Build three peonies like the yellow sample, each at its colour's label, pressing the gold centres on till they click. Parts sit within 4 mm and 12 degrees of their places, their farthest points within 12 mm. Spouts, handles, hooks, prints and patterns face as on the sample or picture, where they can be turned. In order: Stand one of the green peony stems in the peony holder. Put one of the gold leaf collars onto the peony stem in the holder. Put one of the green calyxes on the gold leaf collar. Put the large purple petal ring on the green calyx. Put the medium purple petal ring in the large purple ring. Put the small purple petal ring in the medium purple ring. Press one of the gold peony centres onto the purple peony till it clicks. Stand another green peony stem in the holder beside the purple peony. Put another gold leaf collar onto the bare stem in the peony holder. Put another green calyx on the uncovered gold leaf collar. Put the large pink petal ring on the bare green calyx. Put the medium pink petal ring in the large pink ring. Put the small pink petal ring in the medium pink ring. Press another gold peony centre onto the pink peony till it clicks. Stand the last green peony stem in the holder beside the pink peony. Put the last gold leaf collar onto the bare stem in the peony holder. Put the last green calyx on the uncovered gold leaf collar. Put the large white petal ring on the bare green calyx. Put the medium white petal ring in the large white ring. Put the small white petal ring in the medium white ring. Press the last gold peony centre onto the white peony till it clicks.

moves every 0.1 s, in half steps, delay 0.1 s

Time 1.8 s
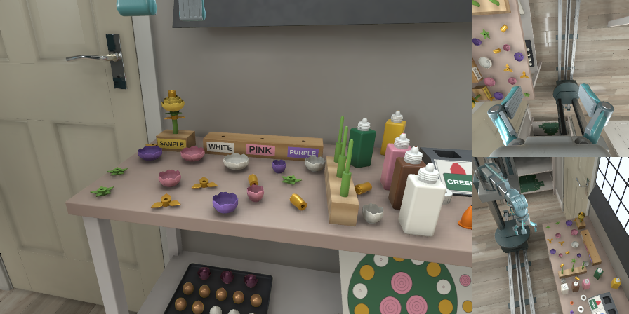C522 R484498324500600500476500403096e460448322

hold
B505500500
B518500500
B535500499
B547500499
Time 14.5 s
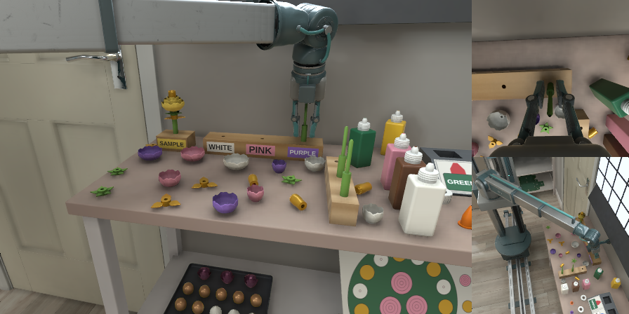C522 R539552418506597525597500476022e513497392

R476450436500502500500
R453450419500504500500
R425466412501506502500
R401486417503510500500
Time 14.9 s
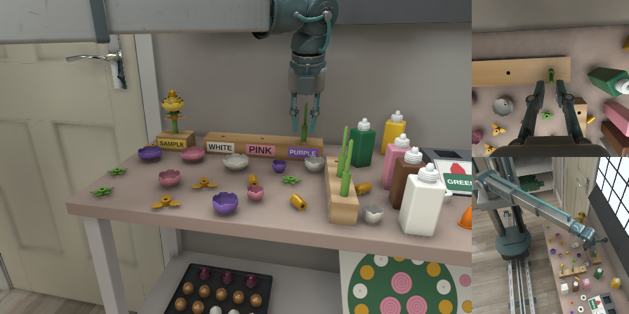C522 R534546408507597525597500475022e506491382

R386502422503514500500
R382512426502518499506
R380516427502520499500
R380518427502524499500
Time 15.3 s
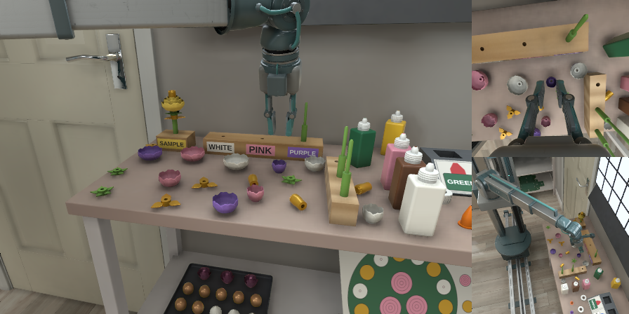C522 R517546396509596526595500467023e487492370

R380518427503528500500
R380520427504532499500
R379520428504534499500
R379520428504538499500
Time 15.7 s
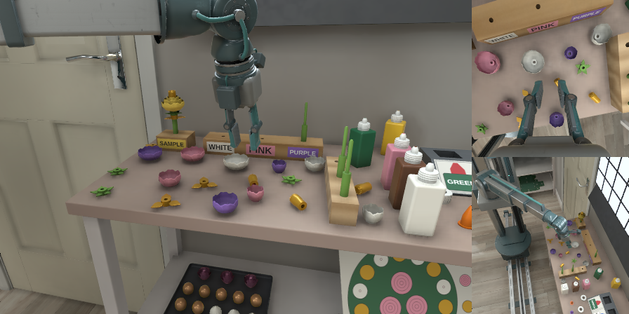C522 R499549385514596526588500453028e465494359

R379518428505540496500
R383518430505540496500
R391516433505540496500
R406514441503536497500
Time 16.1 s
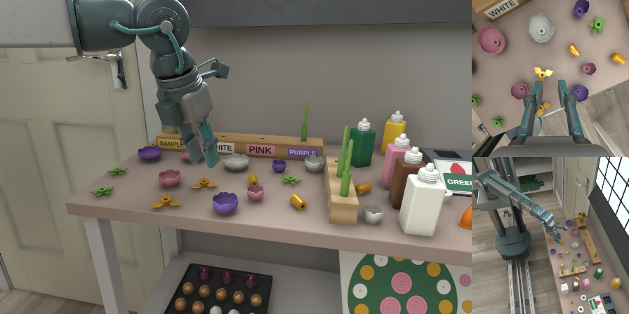C522 R480552373521595525577500436028e442497349

R426510456502528499500
R450508470502520499500
R470504484
R485502492
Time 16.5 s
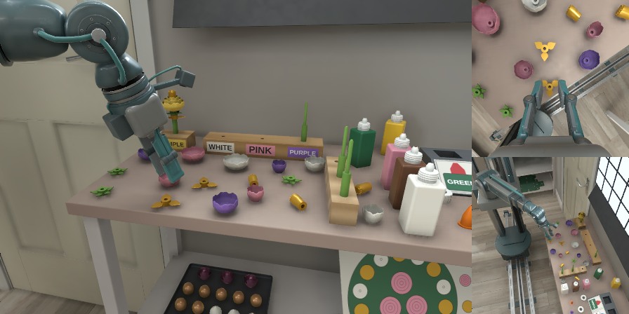C522 R468553366526594522566500425028e430499344

R495500497500502500500
hold
hold
hold
hold
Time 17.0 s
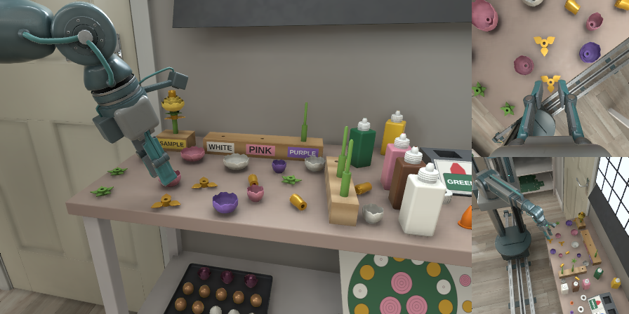C522 R467553366526594522565500424028e429499343

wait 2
R500520500
R500538500
R500556500
R500562500500502500500
R500550500
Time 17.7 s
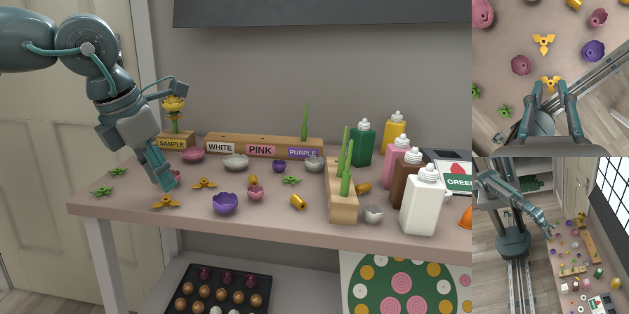C522 R467559366526594522565500424028e429504343

R499534498
hold
hold
hold
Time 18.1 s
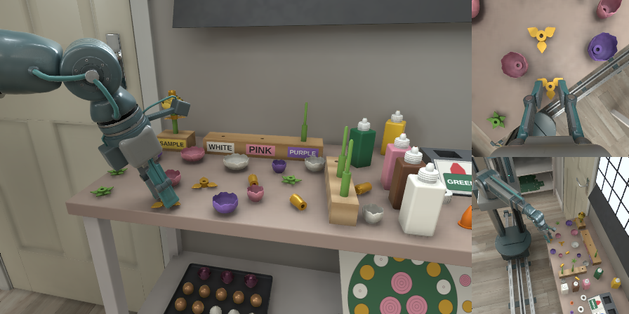C522 R467564366526594522564500423028e429508343

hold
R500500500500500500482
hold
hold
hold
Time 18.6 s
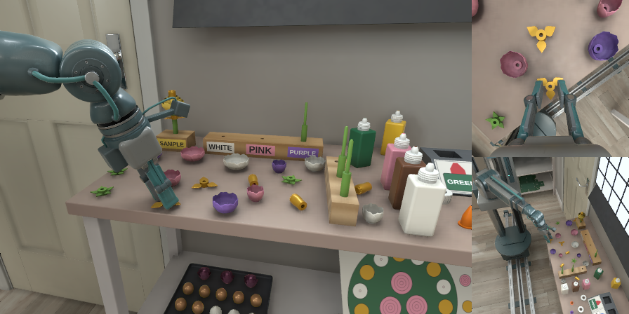C522 R467565366526594522564500423017e429508343

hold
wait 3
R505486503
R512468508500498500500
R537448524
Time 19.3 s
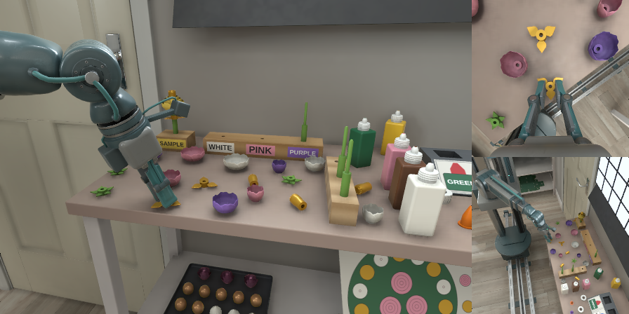C522 R467564366526594522564500423017e430506344

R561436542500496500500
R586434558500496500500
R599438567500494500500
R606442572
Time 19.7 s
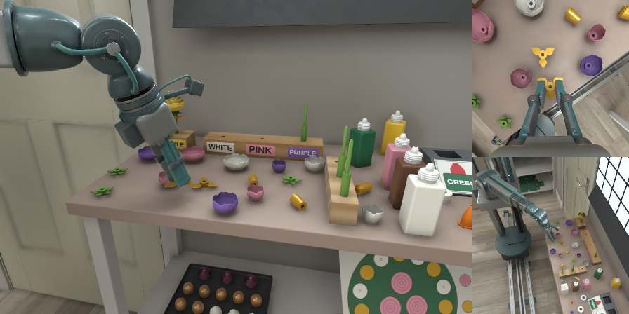C522 R477554372526594522566500424017e441498351

R610444574500494500500
R610446574500494500500
R611444575
R610446577500494500500
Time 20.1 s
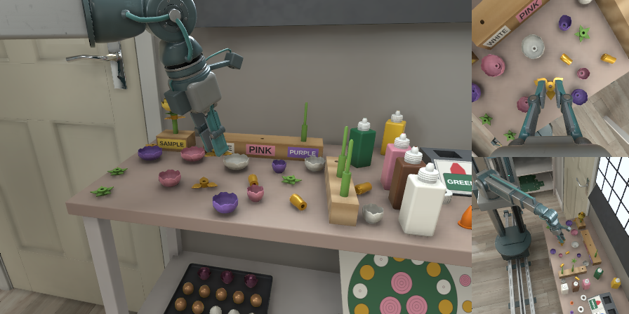C522 R494545384525594523568500427017e459491361

R610444577
R608446575502494499500
R611448575502494499500
R610450577
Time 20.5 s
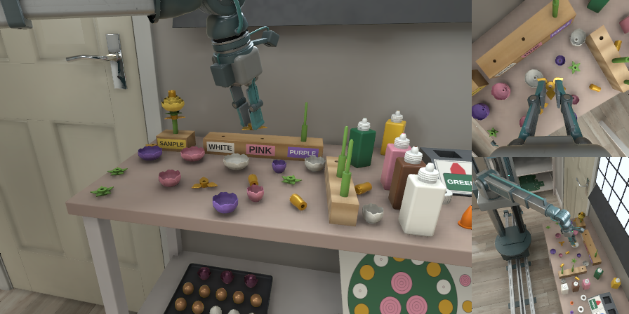C522 R511537396524594524570500428017e477484372

R610456579500496500500
R607466582500496500500
R601476582
R585488572
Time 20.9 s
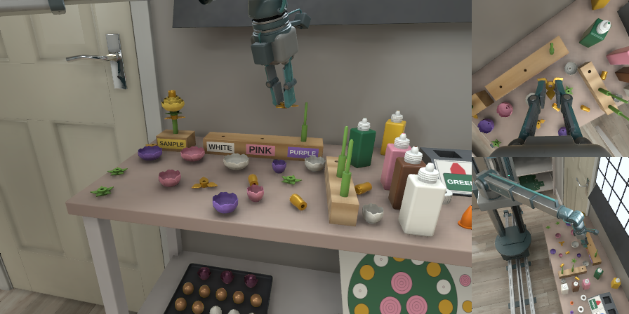C522 R528530408523594524572500430017e494478384

R564496558
R540500537
R523502520
hold
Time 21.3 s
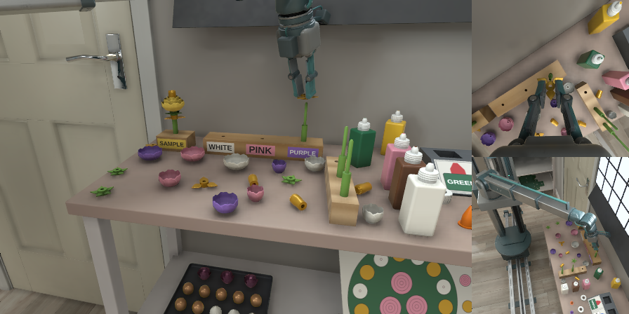C522 R538529417523594524572500431017e503478391

R504500505
hold
hold
R500500500
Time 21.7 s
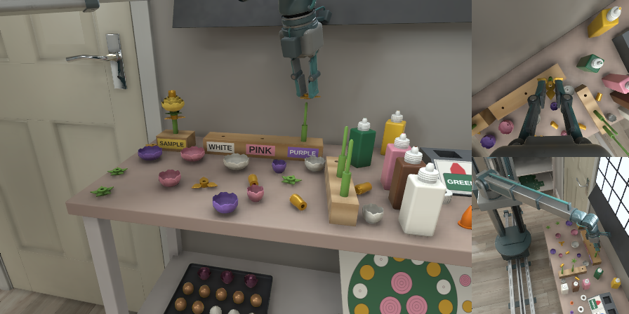C522 R539529418524594525572500431017e503478392

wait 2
R499508498
R499516498500498500500
R499530498
R500540500
R500552500500496500500
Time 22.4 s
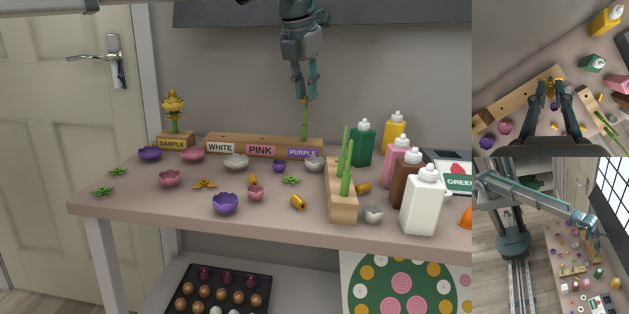C522 R538532417523594525572500431017e503481392

R500560500500494500500
R500560500
R500552500500496500500
R500536500
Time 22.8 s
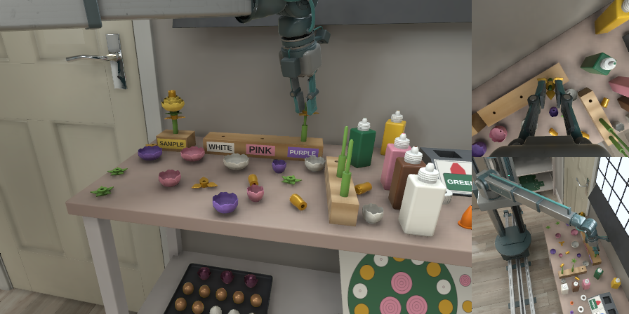C522 R539541417523594525574500433017e503489391

R500522500500498500500
R500510500
hold
hold
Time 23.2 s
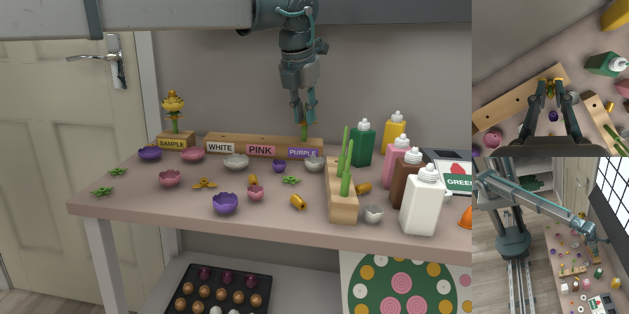C522 R538545417523594526575500434017e503492391

hold
R500500500500500500510
hold
hold
hold
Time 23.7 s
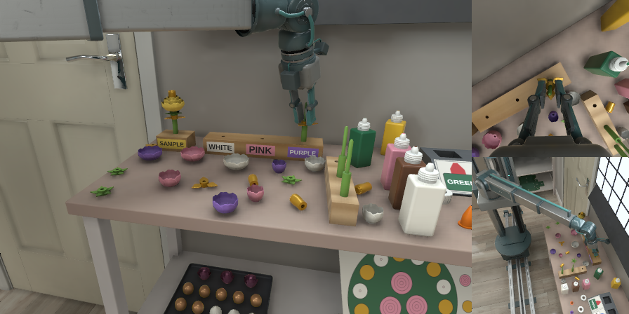C522 R538545417523594526575500434022e503492391

R499498498
R491490489
R482482476500496500500
R470480457500486500500
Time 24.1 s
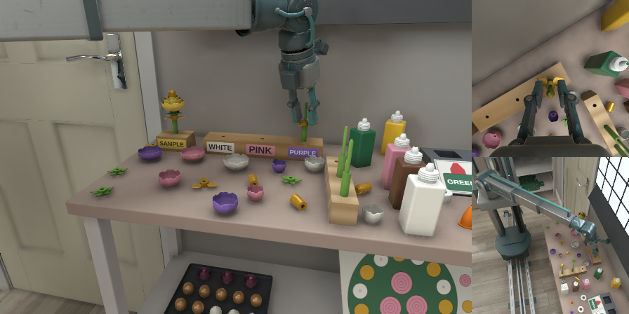C522 R538544417523594526575500434027e502491390

R466486440500474500500
R468498433500462500500
R472510434500456500500
R478520439500452500500
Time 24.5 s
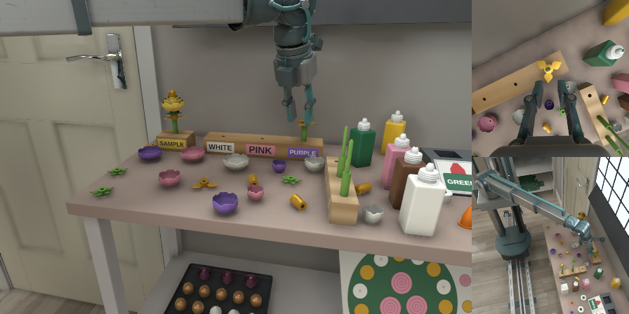C522 R533542408519594528583500445027e500490380

R482526444500450500525
R485528444500450500500
R485528444500452500500
R485528444500452500500
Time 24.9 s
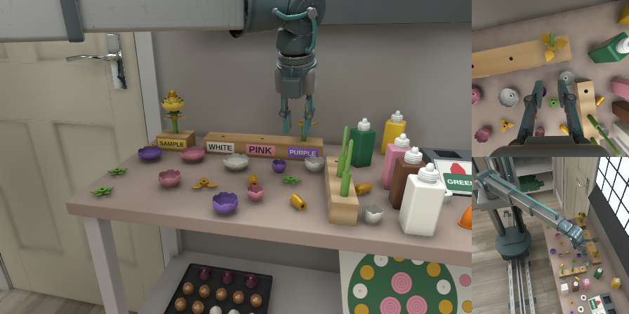C522 R530546399511594533595500469031e501493370

R485528444500452500500
R487528445500450500500
R487528445500452500500
R489524454500458500500
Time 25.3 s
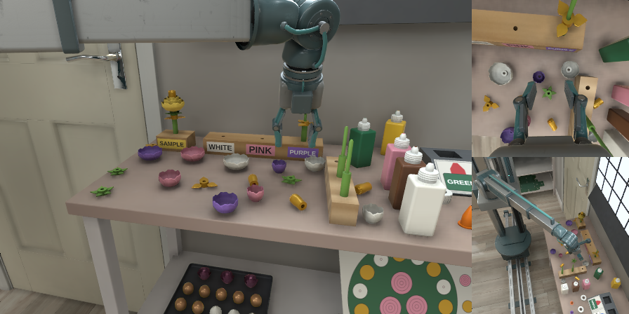C522 R528551390502594534600500495052e503497361

R490520461500466500500
R493512474500478500500
R495508486498486501500
R498504494
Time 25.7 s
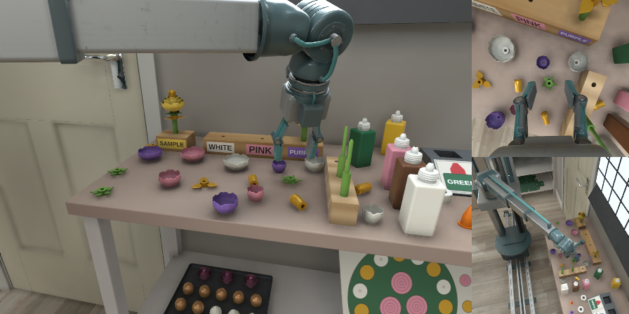C522 R526554384496594534599500512052e505499357

hold
hold
hold
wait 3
R500518500500502500500
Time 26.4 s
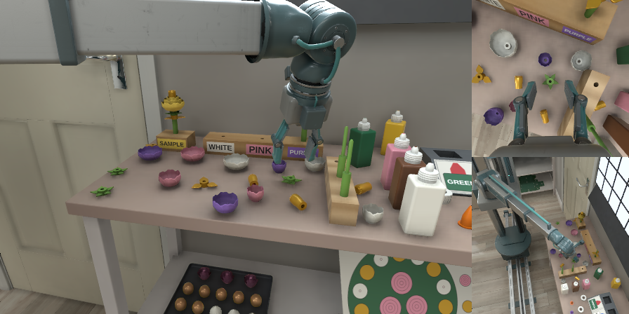C522 R526554384495594534599500514052e505500357

R499538498
R499556498500504500500
R500562500
R500550500
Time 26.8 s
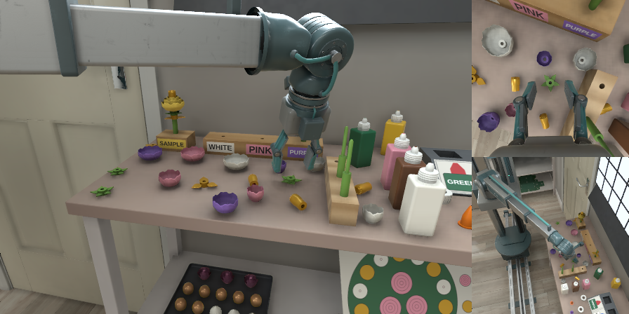C522 R526561384495594534599500513052e505506357

R500534500
hold
hold
hold
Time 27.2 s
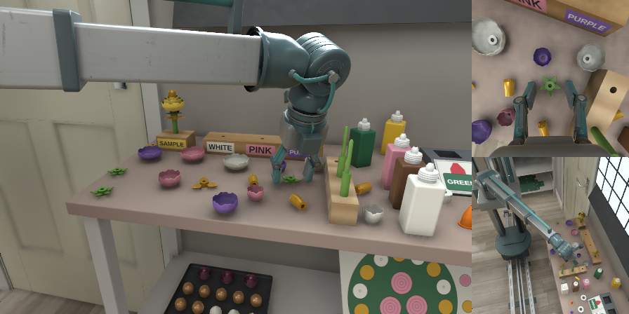C522 R526565384496594534599500513052e505509357

hold
R500500500500500500484
hold
hold
hold
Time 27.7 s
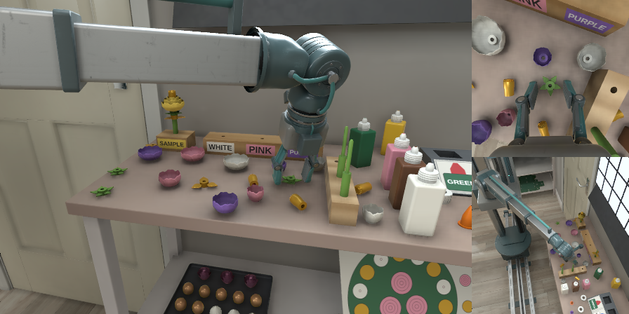C522 R526565384496594534599500513042e505509357

hold
hold
R500500500500500500493
R500500500500500500504
hold
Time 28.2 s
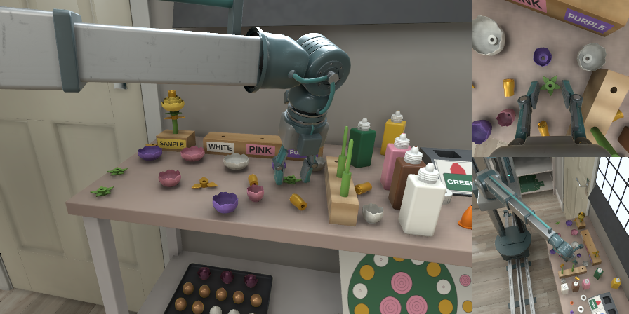C522 R526565384496594534599500513041e505509357

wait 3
R501484502
R504464507
R515432524500502500500
R527408540
R539392556500504500500
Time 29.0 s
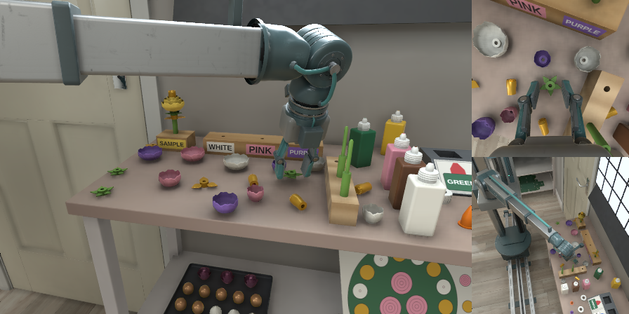C522 R527559385496594534599500512041e507502359

R545386567500504500500
R549388577500506500500
R548394585
R542410599502504499500
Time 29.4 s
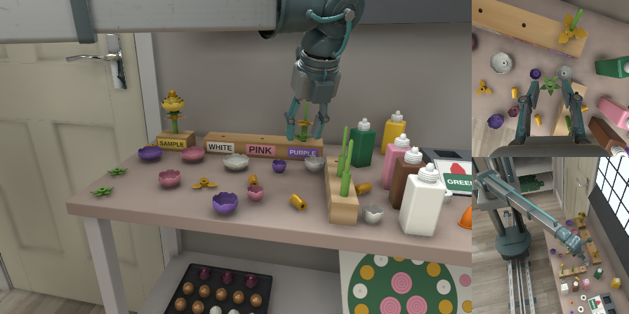C522 R534541396497594533600500510041e514487370

R533428604502504499500
R519452598
R510476581
R503492555
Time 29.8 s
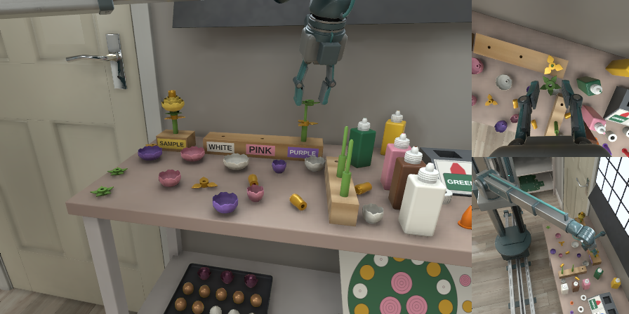C522 R539530411498594534600500508041e518478383

R501498534
hold
hold
hold
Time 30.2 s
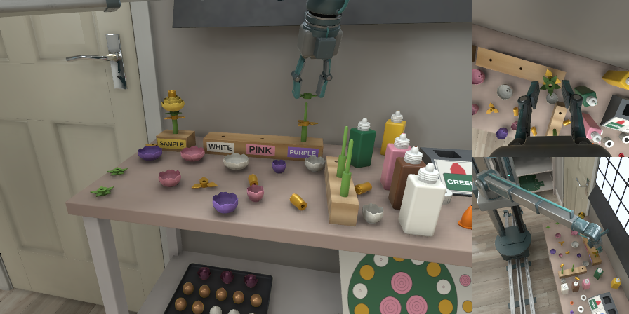C522 R539530417498594534600500508041e518478387

hold
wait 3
R500510497
R500520497
R500538497
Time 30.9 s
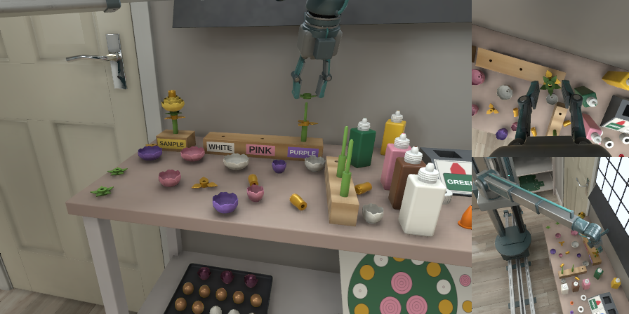C522 R539531417498594534600500508041e518479387

R500550500
R500560500
R500560500
R500546500
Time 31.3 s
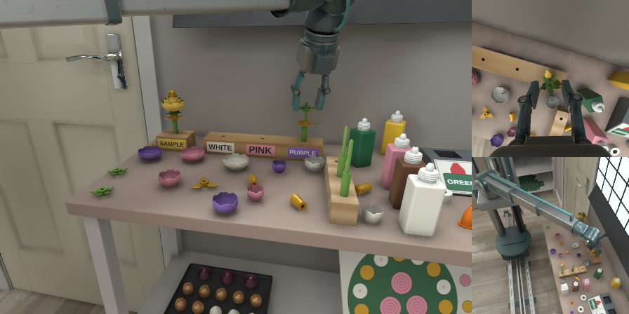C522 R539539417498594534600500508041e518487387

R500530500
hold
hold
hold
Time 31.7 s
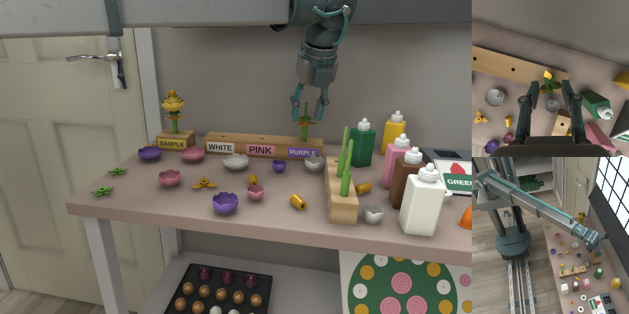C522 R539543417498594534600500508041e518490387

hold
R500500500500500500510
hold
hold
hold
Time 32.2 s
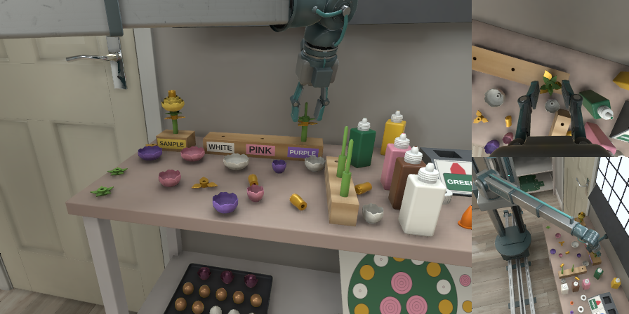C522 R539543417498594534600500508047e518490387

hold
hold
R499494493
R500486479
R482478465
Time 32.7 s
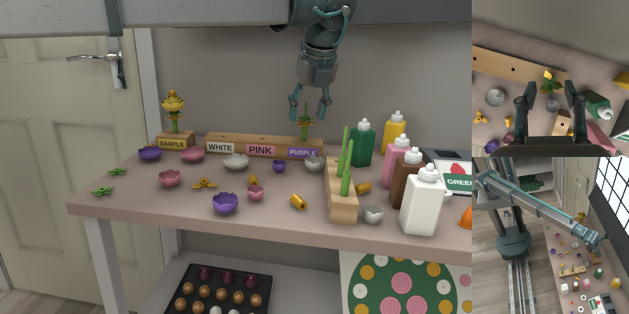C522 R539543416498594534600500508051e518489386

R448476453498500501500
R409484454498498501500
R380496464497498500500
R365508477497496500500
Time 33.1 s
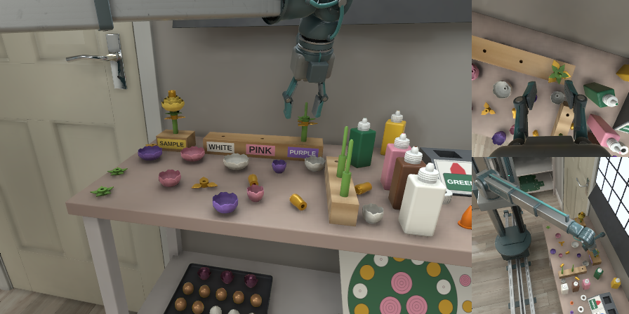C522 R531539410497594534600500508051e507487380

R359516485497496500500
R357518492496496501515
R357520498496496501500
R357520503496496501500
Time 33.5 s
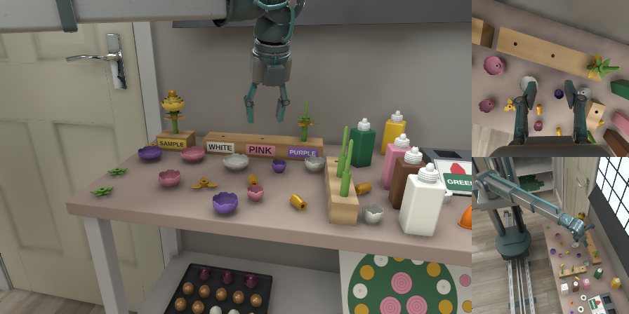C522 R509542407497595532600500510053e486489378

R356522506497496500500
R358524511497496500500
R359524515496496498500
R358524521494494500500
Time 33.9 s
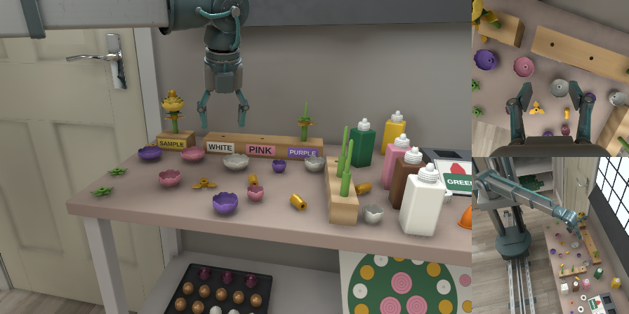C522 R490545408497595530599500512066e470491379

R359524525
R363526529496494501500
R367526534496494501500
R383524534
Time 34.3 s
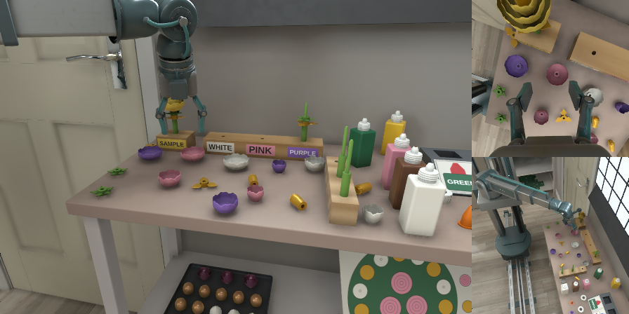C522 R465549412496596528599500515066e444495383

R405520528497496500500
R433514521
R461508513
R480504507
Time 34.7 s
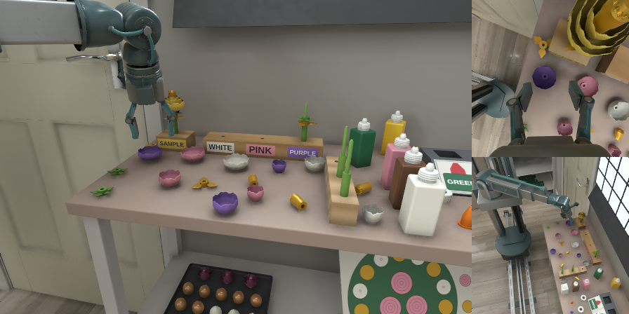C522 R450552417496597526599500517066e433497386

hold
hold
R498500501
hold
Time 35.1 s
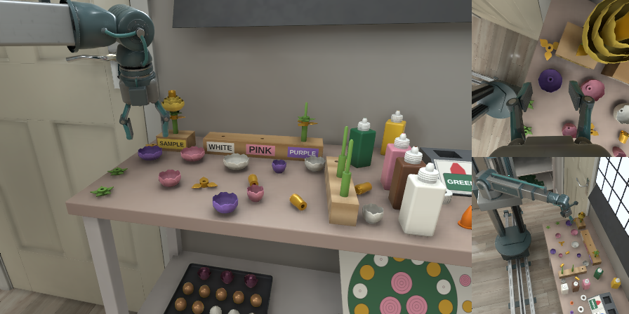C522 R448552417496596526599500517066e432497386

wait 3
R500518500
R500538500
R500556500
R500562500
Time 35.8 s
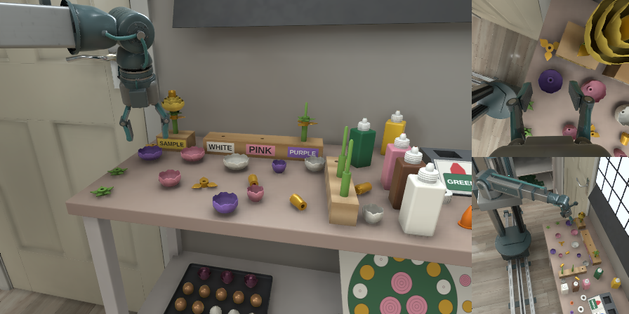C522 R448556417496596526599500517066e432501386

R502550499
R502534499
hold
hold
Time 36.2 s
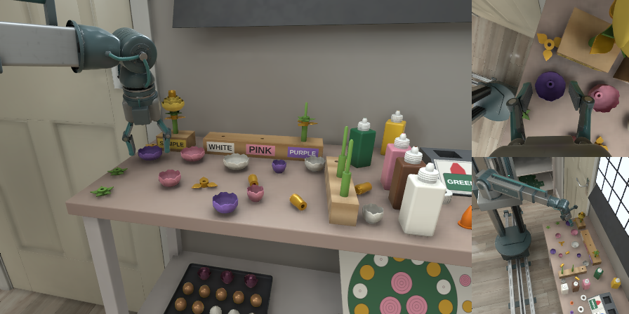C522 R449563417496596526599500517066e432506386

hold
hold
R500500500498500501482
hold
hold
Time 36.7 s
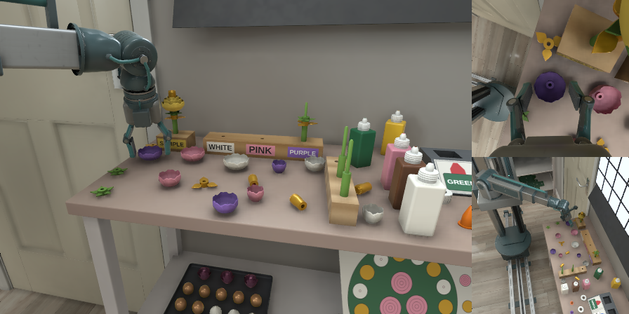C522 R449564417495597526599500517066e432506387

hold
hold
hold
R500500500500500500492
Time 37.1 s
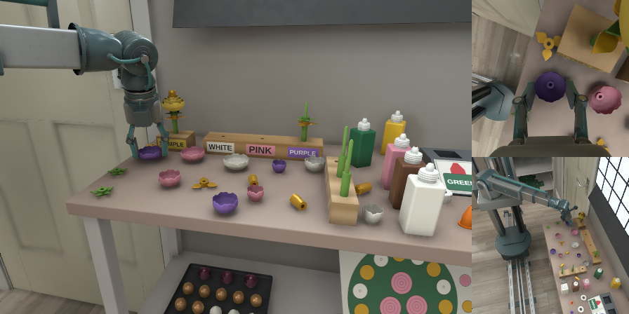C522 R449564417495597525599501517054e432506387

hold
hold
R503484500
R511464501500502500500
R535436501500506500500
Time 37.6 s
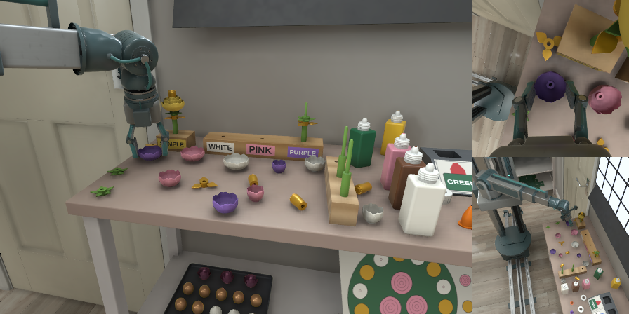C522 R449563417495597525599501517053e433505387

R564414500500510500500
R591404500500514500500
R606404500500518500500
R618410501500520500500
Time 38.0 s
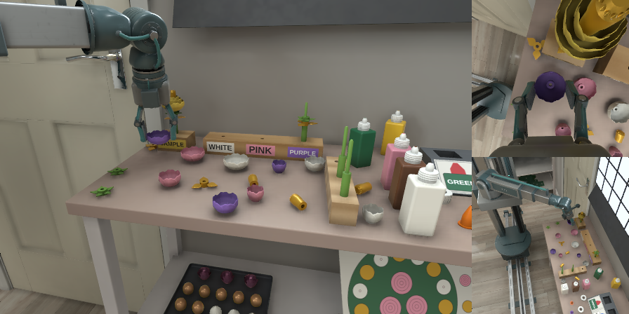C522 R459550417496597526599501512053e443493387

R623416501500522500500
R629424501500522500500
R633432500500524497500
R638442499500524497500
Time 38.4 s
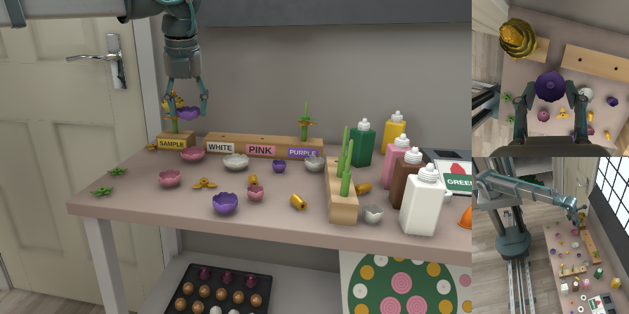C522 R478537418499597526600501500053e460482389

R642450498500524500500
R646460500500524500500
R649470500500526500500
R650482501499526498500
